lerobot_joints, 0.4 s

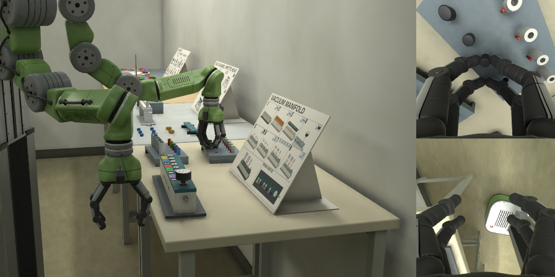R joints 43 -28 83 42 139 120 -99, 367 -461 935, 0 0 -100, -96 -27 0, 68, tips 18 -42 146, 18 42 146, -18 42 146, -18 -42 147. L joints 21 7 33 61 136 126 -91, 512 364 897, 0 0 -100, 90 -43 0, 11, tips 19 12 147, 18 -15 146, -18 -7 144, -18 7 144. Torso joints 814. Base. Camera 634 -1548 1384, -7 97 -23, 100 7 0
{"right_j1.pos": 42.6, "right_j2.pos": -27.6, "right_j3.pos": 82.8, "right_j4.pos": 41.8, "right_j5.pos": 139.1, "right_j6.pos": 119.6, "right_j7.pos": -99.0, "right_grip.pos": 54, "right_thumb_x.pos": 18.4, "right_thumb_y.pos": -42.1, "right_thumb_z.pos": 146.4, "right_index_x.pos": 18.4, "right_index_y.pos": 41.6, "right_index_z.pos": 146.3, "right_middle_x.pos": -18.4, "right_middle_y.pos": 42.0, "right_middle_z.pos": 146.2, "right_ring_x.pos": -18.4, "right_ring_y.pos": -41.7, "right_ring_z.pos": 146.6, "left_j1.pos": 21.2, "left_j2.pos": 6.8, "left_j3.pos": 32.9, "left_j4.pos": 61.3, "left_j5.pos": 135.6, "left_j6.pos": 126.0, "left_j7.pos": -91.0, "left_grip.pos": 8, "left_thumb_x.pos": 18.7, "left_thumb_y.pos": 12.0, "left_thumb_z.pos": 146.8, "left_index_x.pos": 18.4, "left_index_y.pos": -14.6, "left_index_z.pos": 146.4, "left_middle_x.pos": -18.4, "left_middle_y.pos": -6.9, "left_middle_z.pos": 144.4, "left_ring_x.pos": -18.4, "left_ring_y.pos": 7.1, "left_ring_z.pos": 144.2, "t1.pos": 814.4, "forward.pos": 0.0, "left.pos": 0.0, "turn_left.pos": 0.0}

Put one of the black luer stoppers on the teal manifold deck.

{"right_j1.pos": 42.7, "right_j2.pos": -27.6, "right_j3.pos": 82.8, "right_j4.pos": 41.8, "right_j5.pos": 139.1, "right_j6.pos": 119.6, "right_j7.pos": -99.0, "right_grip.pos": 54, "right_thumb_x.pos": 18.4, "right_thumb_y.pos": -42.3, "right_thumb_z.pos": 146.4, "right_index_x.pos": 18.4, "right_index_y.pos": 42.4, "right_index_z.pos": 146.3, "right_middle_x.pos": -18.4, "right_middle_y.pos": 42.3, "right_middle_z.pos": 146.2, "right_ring_x.pos": -18.4, "right_ring_y.pos": -42.4, "right_ring_z.pos": 146.6, "left_j1.pos": 20.1, "left_j2.pos": 4.1, "left_j3.pos": 38.7, "left_j4.pos": 62.6, "left_j5.pos": 130.9, "left_j6.pos": 133.4, "left_j7.pos": -96.3, "left_grip.pos": 0, "left_thumb_x.pos": 18.7, "left_thumb_y.pos": 5.6, "left_thumb_z.pos": 144.3, "left_index_x.pos": 18.4, "left_index_y.pos": -5.5, "left_index_z.pos": 143.0, "left_middle_x.pos": -18.4, "left_middle_y.pos": -4.5, "left_middle_z.pos": 143.5, "left_ring_x.pos": -18.4, "left_ring_y.pos": 4.4, "left_ring_z.pos": 143.3, "t1.pos": 814.5, "forward.pos": 0.2, "left.pos": 0.0, "turn_left.pos": 0.0}
